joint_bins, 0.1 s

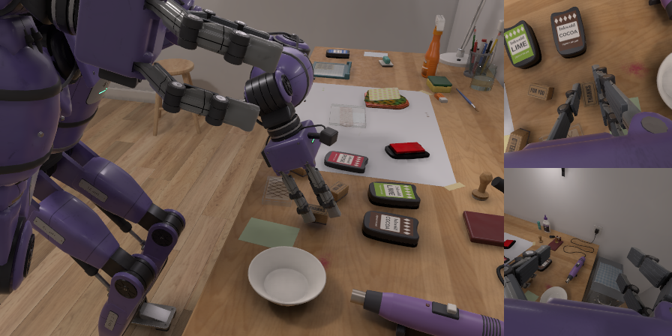R joints 47 64 56 122 -106 90 8, 559 -422 415, 92 21 -32, 22 -98 -1, 128. L joints 105 31 -67 102 -133 94 84, 611 -130 49, 46 -4 -89, -8 -100 0, 29. Torso joints 297. Camera 640 -799 533, -21 83 -52, 97 25 0

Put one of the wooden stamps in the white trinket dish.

128 128 128 128 128 128 128 255 133 126 131 127 133 128 120 0 128
